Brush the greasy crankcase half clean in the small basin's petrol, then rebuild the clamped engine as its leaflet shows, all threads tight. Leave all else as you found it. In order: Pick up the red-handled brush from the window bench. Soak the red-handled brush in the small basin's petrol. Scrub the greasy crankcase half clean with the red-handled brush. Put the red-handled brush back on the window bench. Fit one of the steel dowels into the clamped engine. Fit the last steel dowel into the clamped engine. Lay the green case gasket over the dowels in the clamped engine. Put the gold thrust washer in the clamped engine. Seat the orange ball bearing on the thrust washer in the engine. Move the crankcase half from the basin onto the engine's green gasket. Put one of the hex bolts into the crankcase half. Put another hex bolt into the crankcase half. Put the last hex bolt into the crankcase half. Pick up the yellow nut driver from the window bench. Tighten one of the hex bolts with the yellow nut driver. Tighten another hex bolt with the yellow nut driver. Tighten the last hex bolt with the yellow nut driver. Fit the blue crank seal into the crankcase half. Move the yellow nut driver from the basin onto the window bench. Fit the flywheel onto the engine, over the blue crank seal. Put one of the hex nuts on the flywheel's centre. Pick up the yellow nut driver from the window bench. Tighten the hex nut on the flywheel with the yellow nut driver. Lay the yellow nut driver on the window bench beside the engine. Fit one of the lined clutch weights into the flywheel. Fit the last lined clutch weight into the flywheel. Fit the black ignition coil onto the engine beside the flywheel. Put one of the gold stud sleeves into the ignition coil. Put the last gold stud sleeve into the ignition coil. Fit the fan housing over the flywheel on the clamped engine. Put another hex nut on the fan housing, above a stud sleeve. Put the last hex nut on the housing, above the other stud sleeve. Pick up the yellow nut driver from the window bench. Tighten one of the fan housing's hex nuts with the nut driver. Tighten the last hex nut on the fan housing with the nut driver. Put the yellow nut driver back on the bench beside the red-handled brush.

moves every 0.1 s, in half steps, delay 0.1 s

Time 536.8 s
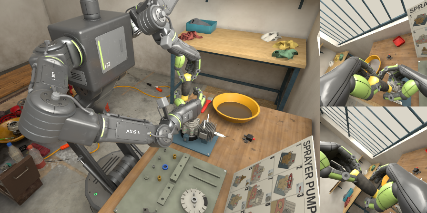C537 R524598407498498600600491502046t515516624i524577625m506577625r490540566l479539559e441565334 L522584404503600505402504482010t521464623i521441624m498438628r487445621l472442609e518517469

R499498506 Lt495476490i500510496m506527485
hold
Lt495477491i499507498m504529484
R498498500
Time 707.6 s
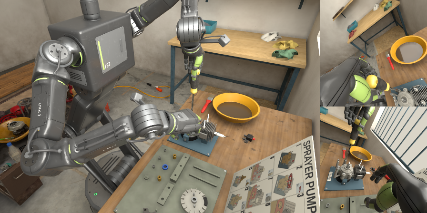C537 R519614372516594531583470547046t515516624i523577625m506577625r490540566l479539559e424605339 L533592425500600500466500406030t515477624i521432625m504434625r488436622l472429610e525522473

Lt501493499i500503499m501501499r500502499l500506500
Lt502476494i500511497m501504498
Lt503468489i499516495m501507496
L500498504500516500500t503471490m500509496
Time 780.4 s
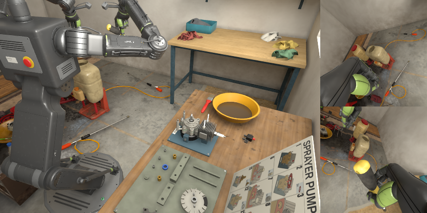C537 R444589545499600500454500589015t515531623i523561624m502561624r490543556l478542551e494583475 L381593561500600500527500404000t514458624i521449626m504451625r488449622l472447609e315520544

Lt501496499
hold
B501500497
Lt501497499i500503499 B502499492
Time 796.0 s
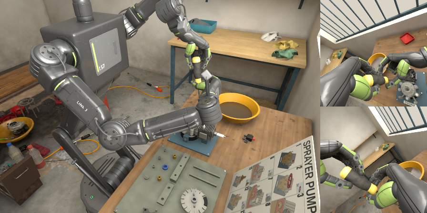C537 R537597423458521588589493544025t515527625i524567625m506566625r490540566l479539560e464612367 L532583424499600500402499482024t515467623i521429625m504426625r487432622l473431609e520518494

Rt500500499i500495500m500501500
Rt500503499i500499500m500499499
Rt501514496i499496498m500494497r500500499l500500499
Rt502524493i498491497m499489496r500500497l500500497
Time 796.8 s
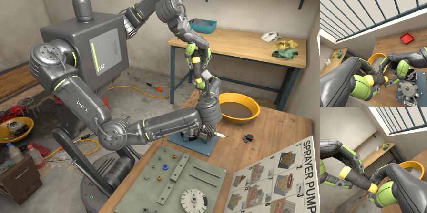C537 R537597423458521588589493544017t515531624i524564625m506563625r490540563l479539557e464612367 L533582424499600500402499482024t515467624i521429625m504426624r487432622l473431609e520518494

Rr500500497l500500498
hold
Rr500501497l500500498 Lt500490497i500508498m500504499
Lt499500500i500501500m500500501
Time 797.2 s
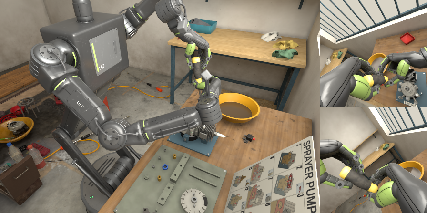C537 R537597423458521588589493544017t515532624i523564625m506564625r490540559l479540554e463612367 L533582424499600500402499482024t516467624i521429625m504426624r487432622l473431609e520518494

Rl500501498 Lt500502500i500498500m500498500r500498500l500498500
Lt500504500i500496500m500496500r500495500l500495500
Rr499501499 Lt500515500i500490500m500489500r500488500l500488500
Lt500519500i500488499m500489500r500487500l500487500
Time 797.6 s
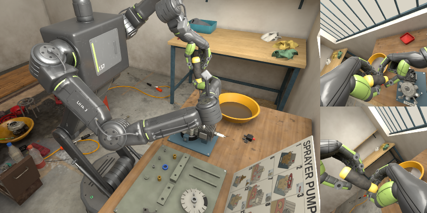C537 R537597423458521588589493544017t515532624i523564625m506564625r490541557l479540552e463612367 L532582424499600500402499482030t515470624i521426626m504424625r487430622l473428609e520518494

Rt502526490r500501499l500501499 Lt500514500i500494500m500495500
Li500499500m500502500
hold
hold
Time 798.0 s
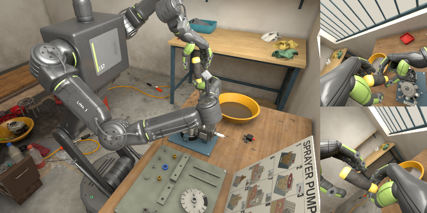C537 R537597423458521588589493544017t515532624i523563625m506564625r490542556l478541551e464612367 L532582424499600500402499482057t515487624i521417625m504415625r487417622l473416609e520518494

Lt500501500
hold
hold
R491502505511500509500
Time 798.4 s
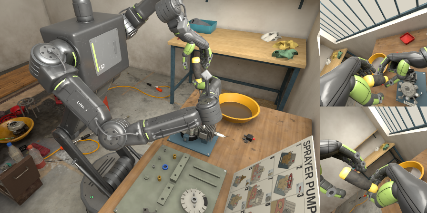C537 R537597423458521588589493544017t515532624i523563625m506564625r490542556l478542551e464612367 L532582424499600500402499482056t515488624i521417625m504417625r487417622l473415609e520518494

R483506510522500520500
R478508514528500523500e481530510
R481506512526500521500e481528510
R487504507515498514500
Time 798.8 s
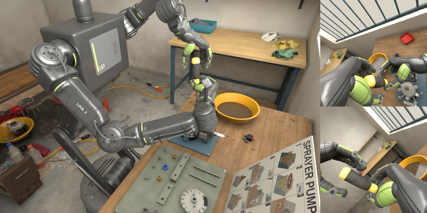C537 R535597425456503590590498544017t514532624i523563625m506564625r490542556l478542551e460617369 L533582424499600500402499482056t515489624i521417625m504417625r487417622l473415609e520518494

hold
hold
Lt500495500i500505500m500505500r500505500l500505500
hold
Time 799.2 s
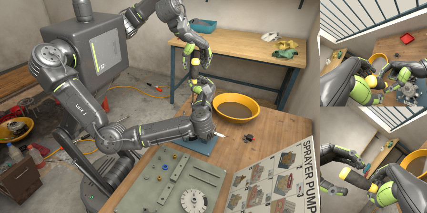C537 R534598425456495589590500545017t514532624i523563625m506564625r490542556l478542551e459619370 L532582424499600500402499482056t515489624i521417625m504417625r487417622l473415609e520518494

Lt500495500i500505500m500505500r500505500l500505500
Lt500496500i500505500m500505500r500505500l500505500
Lt500496500i500505500m500505500r500505500l500505500
Li500505500m500505500r500505500l500505500
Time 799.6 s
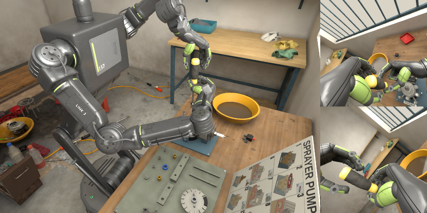C537 R533598426456495589590500545017t514532624i523563625m506564625r490542556l478542551e459619370 L532582424499600500402499482044t515483624i521424625m504424625r487424622l473422609e520518494

Lt500497500i500505500m500505500r500505500l500505500
Lt500497500i500505500m500505500r500505500l500505500
Lt500496500i500505500m500505500r500505500l500505500
Li500505500m500505500r500505500l500505500
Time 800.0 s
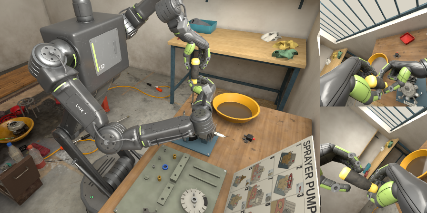C537 R534598426455495589590500545017t514532624i523563625m506564625r490542556l478542551e459619370 L532582424499600500402499482034t515479624i521430625m504430625r487430622l473429609e520518494

Lt499496500i500505500m500505500r500505500l500505500
Rt504522492i499488496m500487495r499501499 Lt499496500i500505500m499500500r500505500l500505500
Rt503517495i499491497m500490497 Lt500501500i500506500m500499500r500505500l500505500
Rm499490496 Lt500498500i500501500m500502500r500505500l500504500
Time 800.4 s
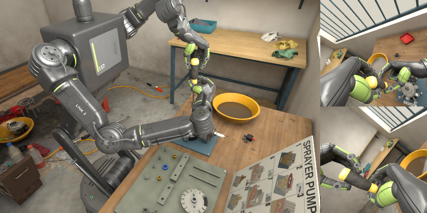C537 R533598426455495589590500545017t514532624i524563625m506564625r490542556l478542551e459619370 L533582424499600500402499482027t515476624i521436626m504434626r487437622l472436609e520518494

Rt503518494 Lt501487498i499506498m500505499
Lt502476494i499510496m500507498
Lt502474492i499512495m500508497
Lt502474492i499515495m501510497r500501500l500501500
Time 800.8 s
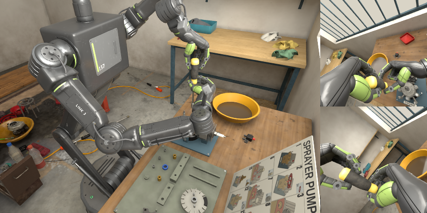C537 R533598426455495589590500545017t514531624i524563625m505563625r490543555l478542551e459619370 L533582424499600500402499482024t515475624i521437626m504434626r487442622l472439609e520518494

Lt503474491i499517495m501511496r500502500l500502500
Lt503472490i500517494m501512495
Lm500512496
Rt502514496i499493498m500493497
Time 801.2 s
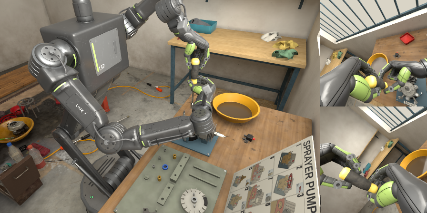C537 R533598426455495589589500545017t515531624i524563625m505563625r490543555l478542551e459619370 L533582424499600500402499482023t515473624i521437626m504434626r487443622l472441609e520518494

Rt501505499i500498499m500497499
Rt500499500i500501500m500501500
Rt500497500i500503500m500503500
Rt500496500i500505500m500505500
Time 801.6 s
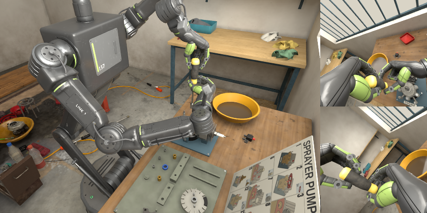C537 R533598426455495589589500545020t515529624i524564625m505564625r490543555l478542551e459619370 L533582424499600500402499482023t515473624i522437626m504434626r487444622l472441609e520518494

Rt501486500i500513500m500513500r500499504l500498504
Rt501488500i500510500m500511500l500499503
Rt500493500m501506500r500498506l501498506
Rr500499503l501499504
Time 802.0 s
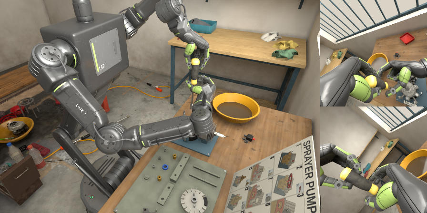C537 R534598426455495589590500545043t515518624i524576625m505576625r490542559l478540554e459619370 L532583424499600500402499482023t515473624i522437626m504434626r487444622l472441609e520518494

Rr500500502l501499504
Rr500500502
hold
Rr500500502l500500501
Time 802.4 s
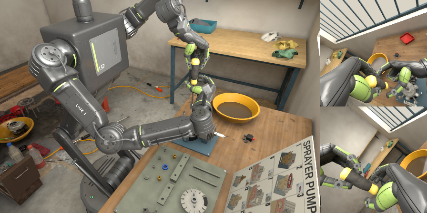C537 R534598426455495589590500545046t515516624i524577625m506577625r490541563l479539558e459619370 L532583424499600500402499482023t515473624i522437626m504434626r487444622l472441609e520518494

Rr500500502
hold
R498498498
R508498479r500500501
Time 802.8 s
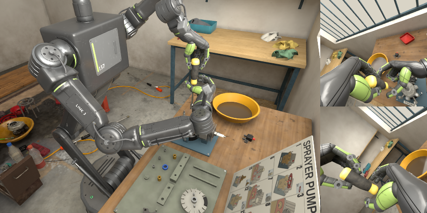C537 R534598426456495589590500545046t515516624i524577625m506577625r490541565l478539559e459619370 L532583424499600500402499482023t515473624i522437626m504434626r487444622l472441609e520518494

R517500453498502498500
R512508425481504486500 Li498517494m501513495
R500512405463506472500
R483514410453506465500
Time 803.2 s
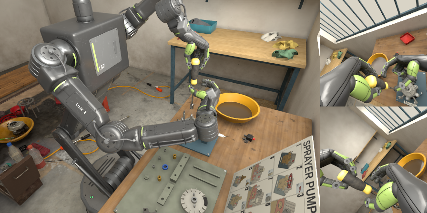C537 R536599416457502590590499543045t515516624i524577625m506577625r490541566l478539559e461615367 L533583424499600500402499482023t515473624i521437626m504434626r487444622l472441609e520518494

R467516426450506461500
R463518434446506458500
R464518438446508458500
R464518440448508460500
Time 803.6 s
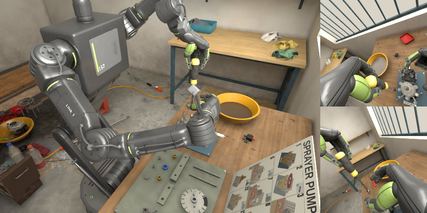C537 R533604400467541585591490540045t515516624i524577625m506577625r490541566l478539559e453610354 L532583423499600500402499482023t516473624i520437626m504434626r487444622l472441609e520518494

R464520440448506460500
R464520438448506458500e428494454 Lt501473491
R464522440450506459500 Le496496498
R465520448454506463500
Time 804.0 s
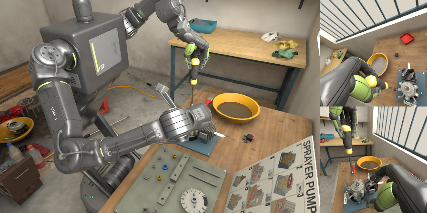C537 R525611383495582557588477541045t515516624i524577625m506577625r490541566l478539559e438609343 L532583424499600500402499482023t516473624i520437626m504434626r487444622l472441609e520518494

R470516459463506470500
R484508478478502482500
hold
R500498502
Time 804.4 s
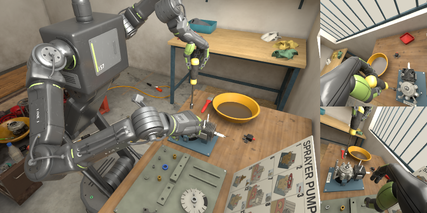C537 R520615372517593532584469545045t515516624i524577625m506577625r490541566l478539559e425609338 L532582423499600500402499482023t516473624i520437626m504434626r487444622l472441609e520518493

hold
L498498504500504500500
L496500502500524500500
L498504500498548500500
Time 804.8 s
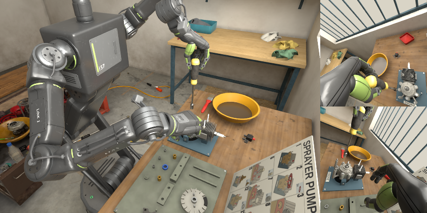C537 R520616372517593531583469546045t515516624i524577625m506577625r490541566l478539559e424609338 L532583423499600501401499483023t516473624i520437626m504434626r487444622l472441609e520518494

L500508502498562502500
L500508504498566502500e520528558
L498508502498568502500e518530558
L498508502500568502500e518536556
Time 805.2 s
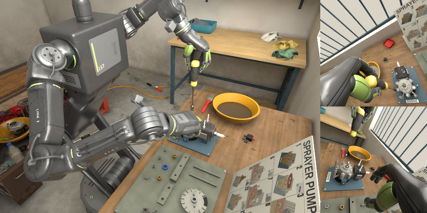C537 R520615372517593532584469546045t515516624i524577625m506577625r490541566l478539559e424609338 L532584423498600501404498526023t515473624i520437626m504434626r487444622l472441609e524522504

L498508502500568502500e517542554
L498510502498568502500t500473491e515544550
L498508502498568502500
L498508502500568502500
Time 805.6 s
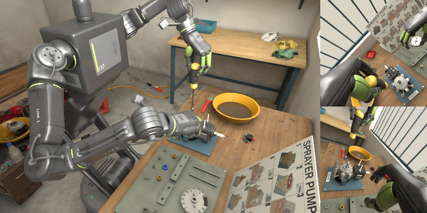C537 R520616372517593532584469546045t515516624i524577625m506577625r490541566l478539559e424609338 L532587423498600502430497571023t515473624i520437626m504434626r487444622l472441609e528531516

R500498502 L500508502500562500500
L500506500498552500500
L498502500498530500500
L498498502500510500500
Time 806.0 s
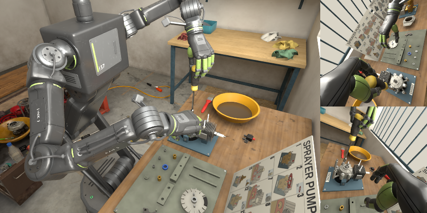C537 R520615372517593531584469546045t515516624i524577625m506577625r490541566l478539559e425609338 L532589423498600503469497595023t515473624i520437626m504434626r487444622l472441609e530540521

hold
hold
L497500506
L497502508500500502500
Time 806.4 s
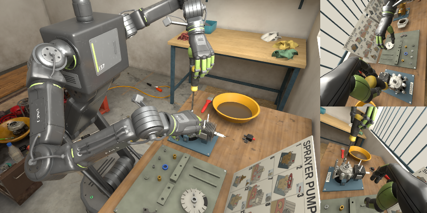C537 R520615372517593531584469546045t515516624i524577625m506577625r490541566l478539559e425609338 L532589423499600503474497596023t515473624i520437626m504434626r487444622l472441609e531541522

L497502506500504502500
L498500504500510500500
L500500502500512500500
L498502502500510500500
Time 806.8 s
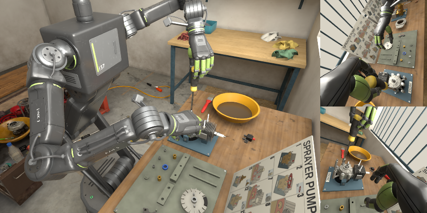C537 R520615372517593531584469546045t515516624i524577625m506577625r490541566l478539559e425609338 L532590424498600503477497597023t515473624i520437626m504434626r487444622l472441609e531542523

hold
L498498502498502500500
hold
L498496502500500500500
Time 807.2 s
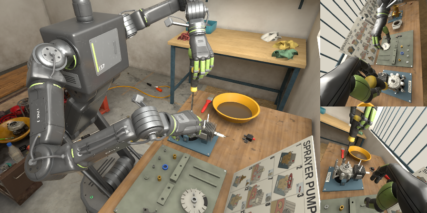C537 R520615372517593531584469546045t515516624i524577625m506577625r490541566l478539559e425609338 L532591424498600503482497598023t515473624i520437626m504434626r487444622l472441609e531543523

Le498492496
hold
hold
L500498502500494500500
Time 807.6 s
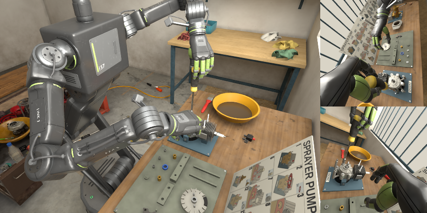C537 R520615372517593531584469546045t515516624i524577625m506577625r490541566l478539559e425609338 L532590424498600503482497598023t515473624i520437626m504434626r487444622l472441609e531542523

L502498502500490500500
L502498502500498500500
L500498502500508500500
hold
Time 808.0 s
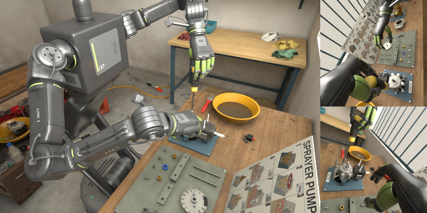C537 R520615372517593531584469546045t515516624i524577625m506577625r490541566l478539559e425609338 L533591424498600503479497598023t515473624i520437626m504434626r487444622l472441609e531542523

L498498502
Li500517494m501513494
hold
L498498502500502500500
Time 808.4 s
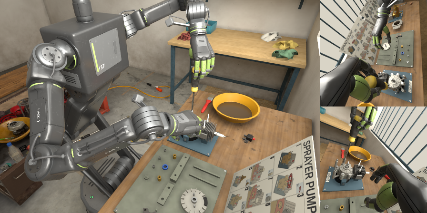C537 R520615372517593531584469546045t515516624i524577625m506577625r490541566l478539559e425609338 L533591424498600503482497598023t515473624i521437626m504434626r487444622l472441609e531543523

L498498502500506500500
L498498502500508500500
L498498502500508500500
L498500502500510500500
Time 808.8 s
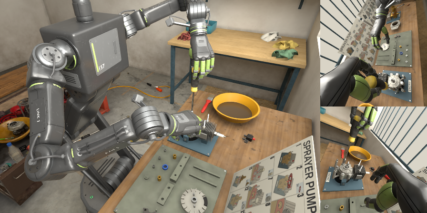C537 R520615372517593531584469546045t515516624i524577625m506577625r490541566l478539559e425609338 L533591424498600503485497599023t515474624i522438626m505434626r487444622l472441609e531543523

L498500502500510500500
L498500502500508500500
L498500502498508500500
L498500502498508500500
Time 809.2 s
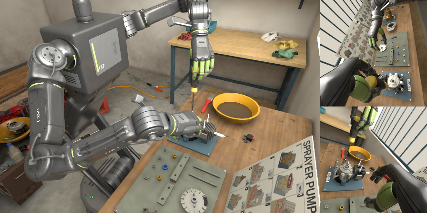C537 R520615372517593531584469546045t515516624i524577625m506577625r490541566l478539559e425609338 L533591424498600504492496600023t515474624i522438626m505434626r487444622l472441609e532545523

L498500502500508500500
L498500500500508500500
L498502500500510500500
L498502502500508500500
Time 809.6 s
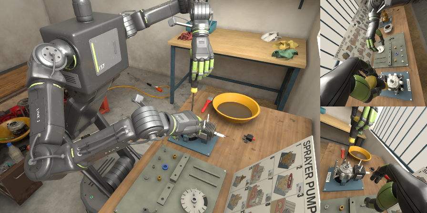C537 R520615372517593531584469546045t515516624i524577625m506577625r490541566l478539559e425609338 L533592424498600503498497600023t515474624i522438626m505434626r487444622l472441609e532546522

L498502504500504500500
Lt502473490
hold
hold
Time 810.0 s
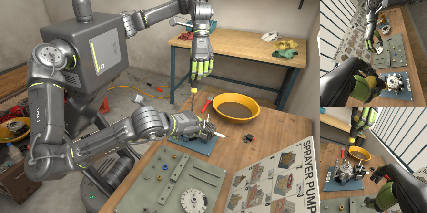C537 R520615372517593531584469546045t515516624i524577625m506577625r490541566l478539559e425609338 L533592424498600503502497600023t515474624i522438626m505434626r487444622l472441609e533547522

L498498502500504500500
L500494502500508500500
L500494502500510500500
L498494504500510500500
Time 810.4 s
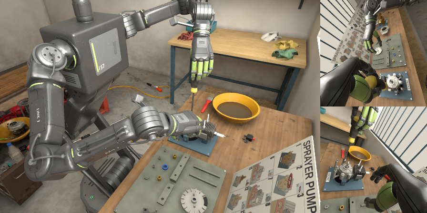C537 R520615372517593531584469546045t515516624i524577625m506577625r490541566l478539559e425609338 L533592424498600503506497600023t515474624i522438626m505435626r487444622l472441609e533547522

L498494504500508498500
L498494504500508498500
L498496502500510500500
L498498500500508500500e501498494
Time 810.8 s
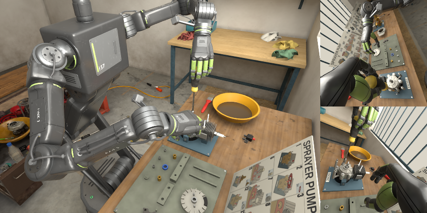C537 R520615372517593531584469546045t515516624i524577625m506577625r490541566l478539559e425609338 L533591424499600503513497599023t515474624i522438626m505435626r487444622l472441609e533548522

L498498502500504500500
Lt503473491
hold
hold
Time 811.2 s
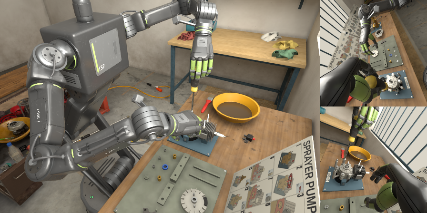C537 R520615372517593532584469546045t515516624i524577625m506577625r490541566l478539559e425609338 L533591424499600504516497599023t515474624i522438626m505435626r487444622l472441609e533548521

L498498500500504500500
L498500500500508500500
L500500502500510500500
L500500502500510500500
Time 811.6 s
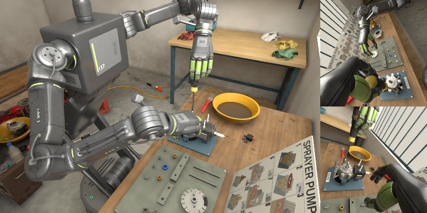C537 R520615372517593531584469546045t515516624i524577625m506577625r490541566l478539559e425609338 L533591424499600504519497598023t516474624i522438626m505435626r487444622l472441609e533548521

L498500502500508500500
L496500502500508500500
L498500502500510500500
L498500502500508500500
